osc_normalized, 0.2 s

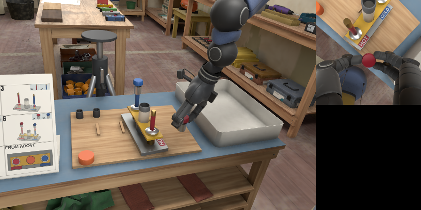R 608 -71 126, 29 9 -95, 30 -95 1, 24, tips 0 -25 158, 15 21 160, -15 22 160. Camera 131 467 582, 65 -58 -50, -62 -78 9

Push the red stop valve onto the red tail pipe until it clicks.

[0.104, 0.119, 0.206, -0.012, 0.010, 0.044, 0.88, 0.000, 0.007, 0.000, 0.000, -0.006, 0.000, 0.000, -0.006, 0.000]
